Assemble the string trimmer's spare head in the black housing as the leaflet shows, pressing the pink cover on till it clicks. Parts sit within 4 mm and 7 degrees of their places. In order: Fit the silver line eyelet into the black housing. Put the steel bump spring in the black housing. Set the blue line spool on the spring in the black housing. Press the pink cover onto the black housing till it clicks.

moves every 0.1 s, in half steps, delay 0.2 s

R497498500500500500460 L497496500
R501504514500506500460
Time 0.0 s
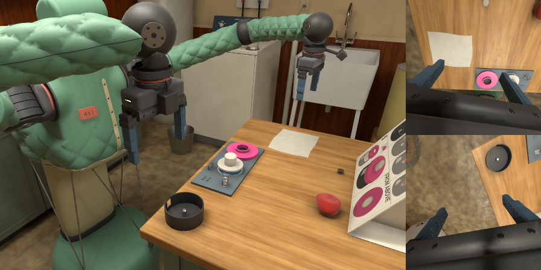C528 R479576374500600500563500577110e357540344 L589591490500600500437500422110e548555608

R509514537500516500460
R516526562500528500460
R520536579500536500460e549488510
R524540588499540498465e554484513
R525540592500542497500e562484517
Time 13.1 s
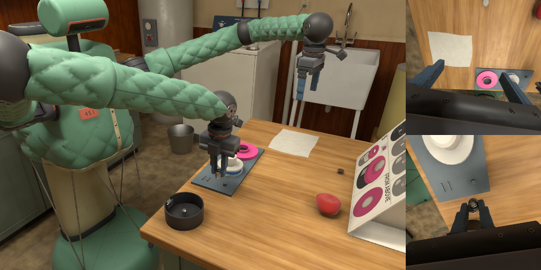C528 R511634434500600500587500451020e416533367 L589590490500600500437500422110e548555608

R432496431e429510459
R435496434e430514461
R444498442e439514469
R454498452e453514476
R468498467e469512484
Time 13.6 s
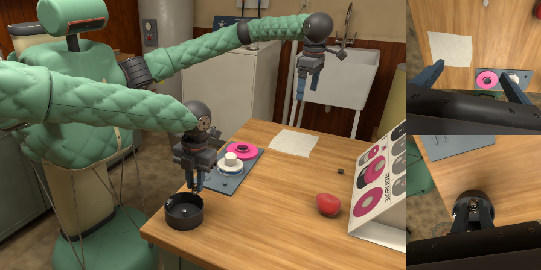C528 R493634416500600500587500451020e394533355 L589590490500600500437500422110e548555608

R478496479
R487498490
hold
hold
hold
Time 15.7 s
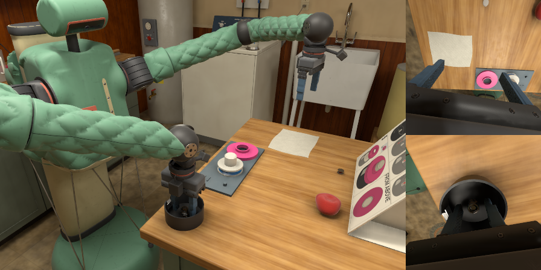C528 R487648409500600500587500451054e388541349 L589591490500600500437500422110e548555608

hold
R497482500
R498456501
R506442513
R520440535e530474522
R536452558e560474534
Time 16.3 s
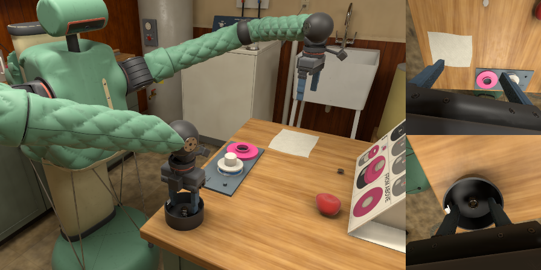C528 R487642409500600500587500451056e386539350 L589591490500600500437500422110e548555608

R550472578e585484542
R560484591e600492548
R561488592e600494551
R560486595e600496555
R556486593e596502556
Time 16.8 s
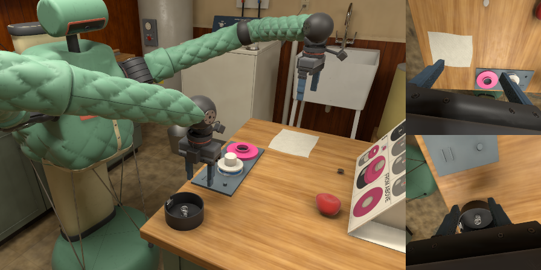C528 R500633428500600500587500451056e401532359 L589591490500600500437500422110e548555608

R558486595e594504560
R558488595e592506564
R554488587e581508560
R545488572e568510553
R534490555
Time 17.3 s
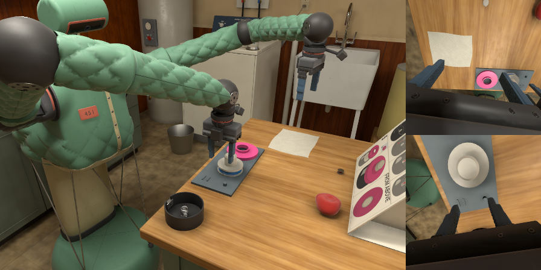C528 R516631453500600500587500451056e424529375 L589591490500600500437500422110e548555608

R523492535
R512494521
hold
hold
hold
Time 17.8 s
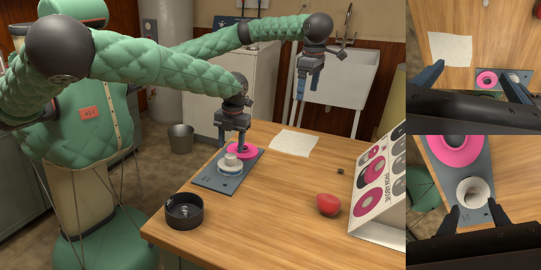C528 R524629465500600500587500451056e435529385 L589590490500600500437500422110e548555608

R497516500
R497534500
R499542498
R499538498
R497528500
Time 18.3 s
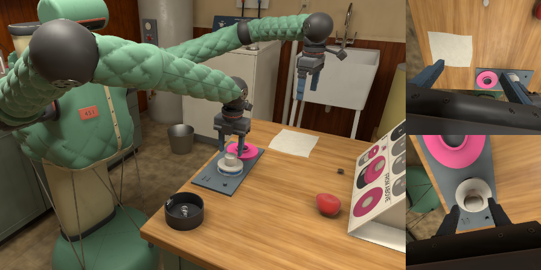C528 R524634465500600500587500451056e436531385 L589590490500600500437500422110e548555608

R497520502
Re513512507
R497500500
hold
hold
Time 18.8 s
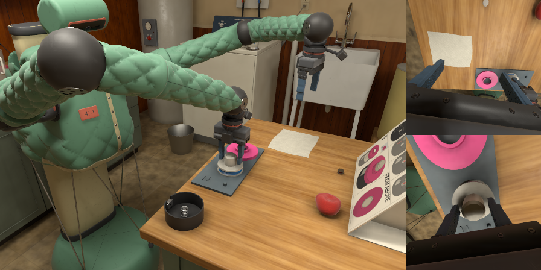C528 R524641465500600500587500451056e439535385 L589591490500600500437500422110e548555608

R497498500500500500460
R497498500500500500460
R497498500500500500460
R497498500500500500490
R497492500500500500490
R497470500500500500490
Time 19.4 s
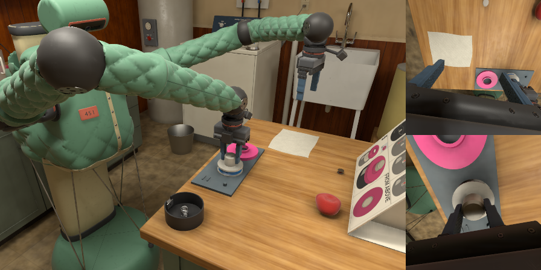C528 R524641465500600500587500451041e439534385 L589590490500600500437500422110e548555608

R495448494
R481440477
R465446453
R452468431e444492452
R440488412e434500443
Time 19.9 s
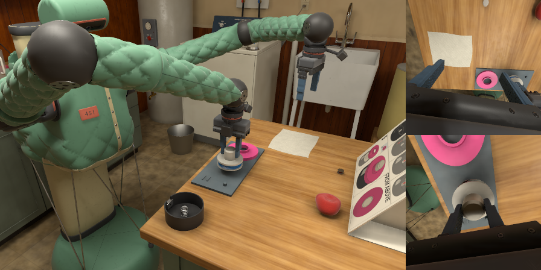C528 R522632462500600500587500451041e434531383 L589591490500600500437500422110e548555608

R435496406e427508438
R435496406e426514439
R438496409e425516445
R438498409e424520446
R435498406e419518450
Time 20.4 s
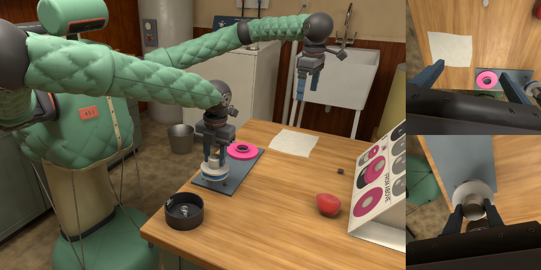C528 R508629440500600500587500451041e413529367 L589590489500600500437500422110e548555608

R438496409e420518454
R448496422e432520462
R455498434e445520470
R467498452e464514480
R478496469
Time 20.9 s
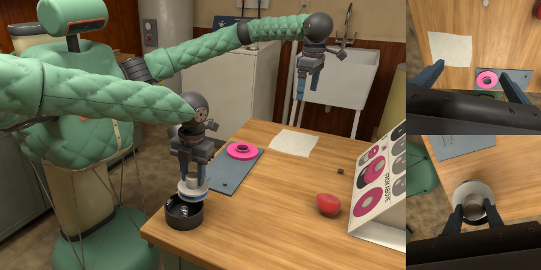C528 R492629417500600501587500451041e389532354 L589590490500600500437500422110e548555608

R488496484
hold
R497498500
hold
hold
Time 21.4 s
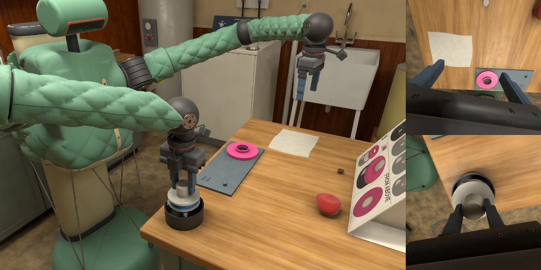C528 R487629409500600500587500451041e382533351 L589591490500600500437500422110e548555608

hold
R497514500
R497530500
R497538500
R497536500
R497530500
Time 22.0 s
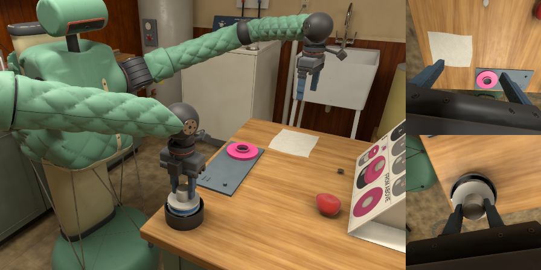C528 R487633409500600500587500451041e383535351 L589590490500600500437500422110e548555608

R496526501
R496514501e516508500
hold
hold
hold
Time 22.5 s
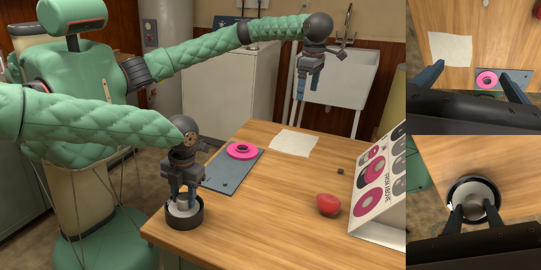C528 R487640409500600500587500451041e385538350 L589590490500600500437500422110e548555608

R497500500500500500529
hold
hold
hold
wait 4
R498492501
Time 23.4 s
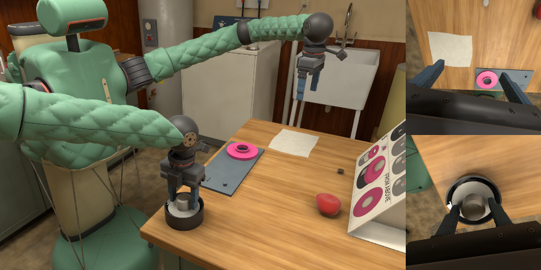C528 R487640409500600500587500451068e385538350 L589591490500600500437500422110e548555608

R498470501
R500448503
R507438515
R519442533e530476522
R536468561e565480533
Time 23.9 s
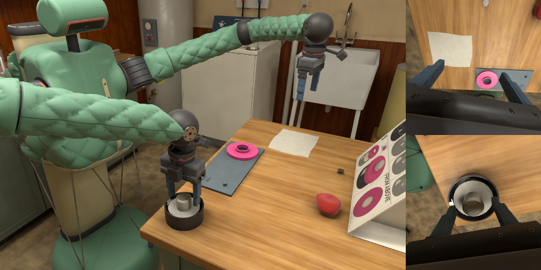C528 R487635409500600500587500451070e384536350 L589590490500600500437500422110e548555608

R549494584e594490540
R554510593e605498544
R553512596e604502547
R552510591e601506550
R551510593e599510554
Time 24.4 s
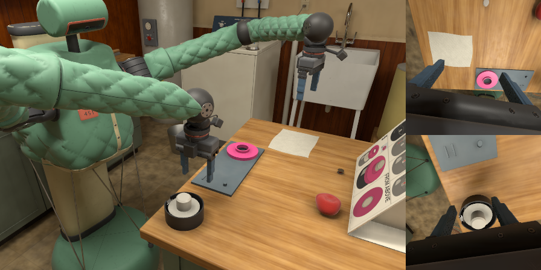C528 R498629427500600500587500451070e400530360 L589591490500600500437500422110e548555608

R552510594e597510558
R555512594
R556510596
R554512593
R553512596e589520573
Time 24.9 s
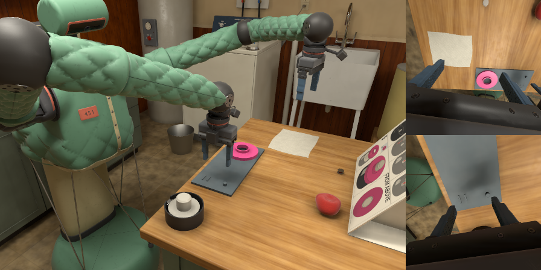C528 R513632452500600500587500451070e424530375 L589590490500600500437500422110e548555608

R553510596e584520576
R552510591e578524576
R551510587
R544508578
R535506567
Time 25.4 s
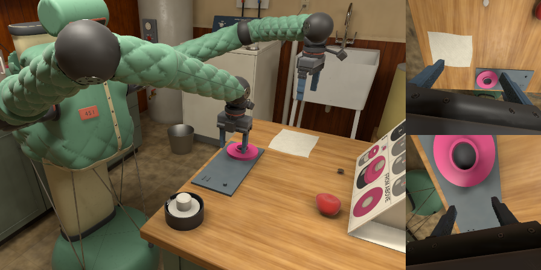C528 R528636477499600500587500451070e446533394 L589591490500600500437500422110e548555608

R525504544
R517500530
R507500515
hold
hold
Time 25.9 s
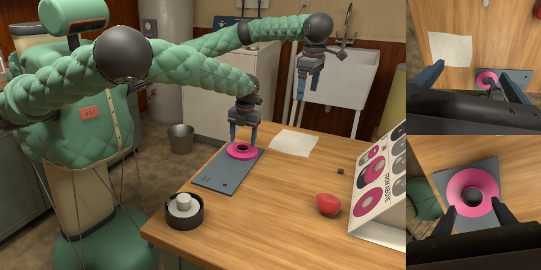C528 R538639493500600500587500451070e456537407 L589591490500600500437500422110e548555608

R497496500
R497500500
R497516500
R497534500
R497536500e519526511
R496526501e515522509
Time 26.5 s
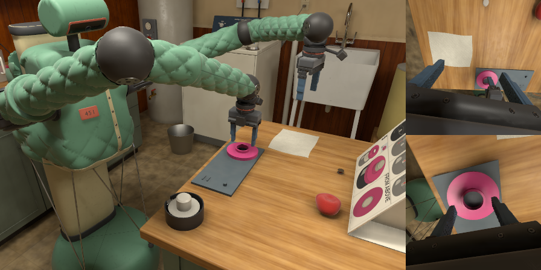C528 R538640493500600500587500451070e457538407 L589590490500600500437500422110e548555608

R497510502
hold
hold
hold
R497496500500500500460
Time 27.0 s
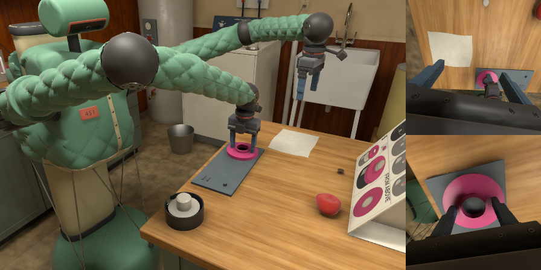C528 R538647494500600500587500451070e459540408 L589590490500600500437500422110e548555608

R497496500500500500460
R497496500500500500460
R497496500500500500460
R497498500499500498490
R497496500499500498490
R497492500500500500490
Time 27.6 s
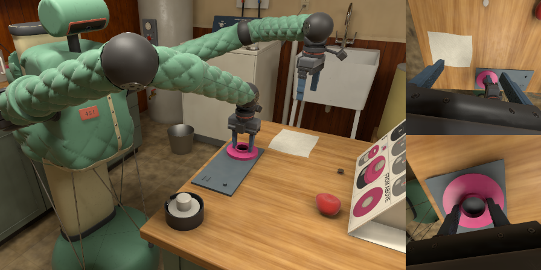C528 R538647494500600500587500451053e459540408 L589591490500600500437500422110e548555608

R496472495
R493450488
R478444466
R462452443
R449466420e449484436
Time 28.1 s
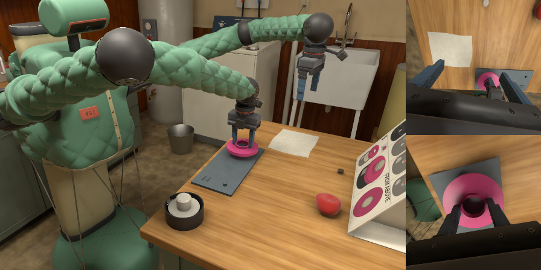C528 R537640492500600500587500451053e457538407 L589591490500600500437500422110e548555608

R443478410e444490430
R441484407e440496428
R442486405e437500427
R441486404e434500430
R440486405e431502432
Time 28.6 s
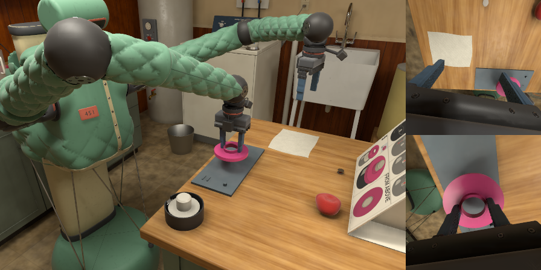C528 R523633469500600500587500451053e440531389 L589591489500600500437500422110e548555608

R440484405e426506433
R441484407e426506439
R441484404e421508440
R442486405e421512443
R441486404e418514445
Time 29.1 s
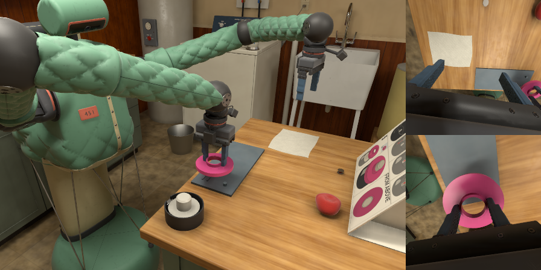C528 R508630444500600500587500451053e418529371 L589590490500600500437500422110e548555608

R441486404e416514449
R442484408e417516454
R445486411e421518458
R449490420e430518466
R456494432e443518474
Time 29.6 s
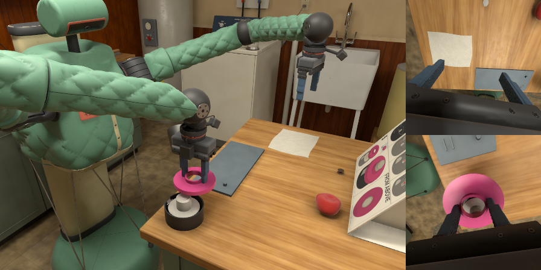C528 R493627418500600500587500451053e393531356 L589590490500600500437500422110e548555608

R470500452e465518482
R483508472e487516487
R491508489
hold
hold
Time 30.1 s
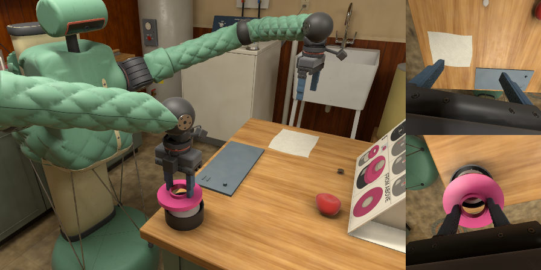C528 R485628405500600500587500451053e378534350 L589590490500600500437500422110e548555608

hold
R507502515
R514512527
R512526524
R503534510
R497534502e520520497
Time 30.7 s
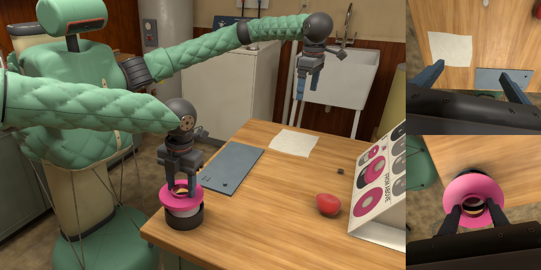C528 R486629408500600500587500451053e381534351 L589590490500600500437500422110e548555608

R497526500e519516498
R497522500e519516498
R497518500e516514498
R498512501
R498502501
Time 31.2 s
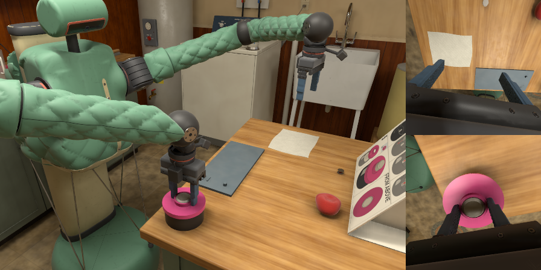C528 R487638409500600500587500451053e384537350 L589590489500600500437500422110e548555608

hold
hold
R497506500
R497514500
R497520500
R497526500
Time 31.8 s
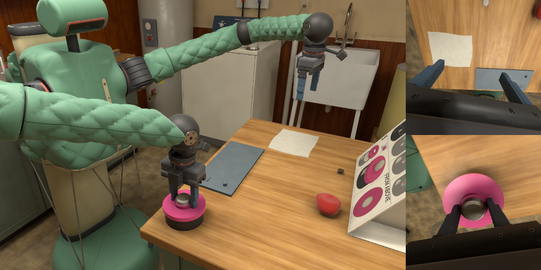C528 R487640409500600500587500451053e385538350 L589590490500600500437500422110e548555608

hold
hold
R497514500
R497506500
R497496500
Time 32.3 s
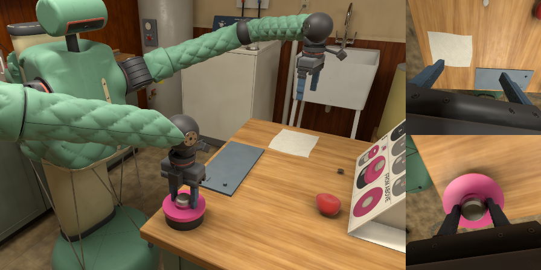C528 R487640409500600500587500451053e386539350 L589591490500600500437500422110e549555608

R497488500
R497486500
hold
R496492501
hold
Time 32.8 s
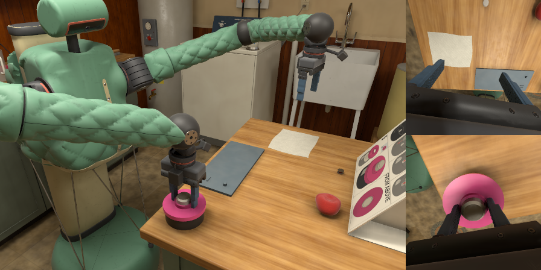C528 R487639409500600500587500451053e385538350 L589591489500600500437500422110e548555608

hold
R497504500
R498508501e514510499
R498506501e513506500
Re511504501
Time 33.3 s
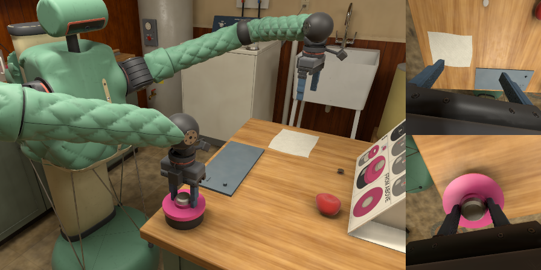C528 R487640409500600500587500451053e385538350 L589590490500600500437500422110e548555608

hold
hold
R497498500502500499527
hold
hold
hold
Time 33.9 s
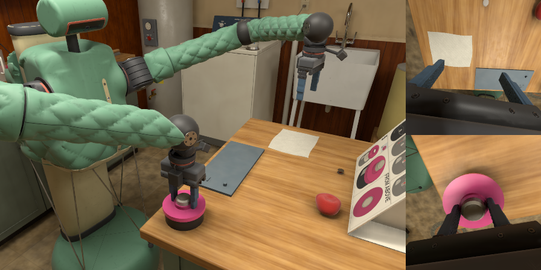C528 R487640409500600500587500451053e385538350 L589590490500600500437500422110e548555608

hold
hold
R497484500
R497458500
R495430497e488476507
R491414489e478470507
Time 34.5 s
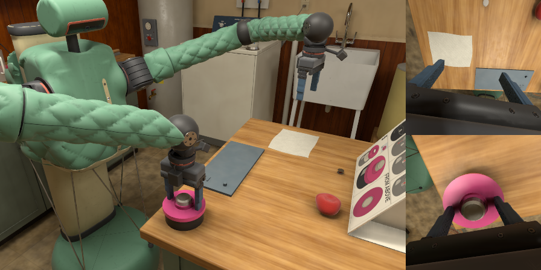C528 R487639409500600500587500451080e384538350 L589591490500600500437500422110e548555608

R489408483
R485420478
R487438480
R489454483
R493474491
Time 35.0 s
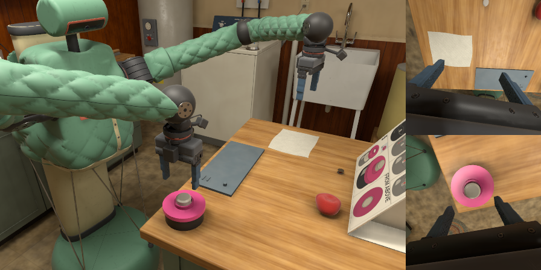C528 R485619406501600500587500451080e375531351 L589590490500600500437500422110e548555608

R495488497
hold
hold
hold
hold
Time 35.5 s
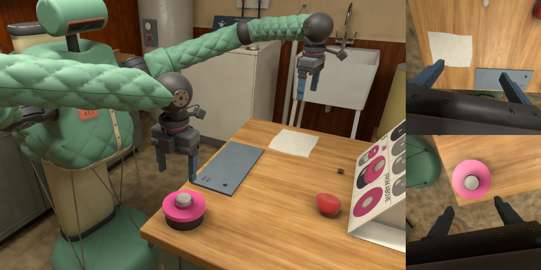C528 R484613404500600500587500451080e372530351 L589591490500600500437500422110e548555608

hold
hold
hold
hold
hold
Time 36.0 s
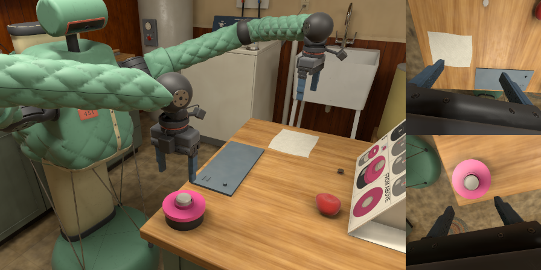C528 R484613404500600500587500451080e372530351 L589590490500600500437500422110e548555608

hold
hold
hold
hold
hold
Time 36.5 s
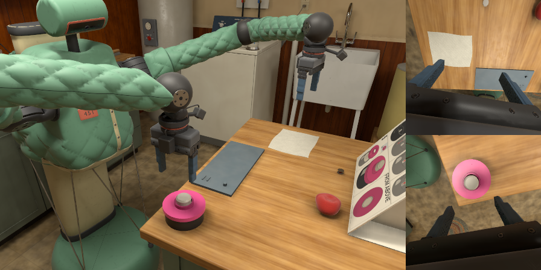C528 R484613404500600500587500451080e372530351 L589590490500600500437500422110e548555608

done
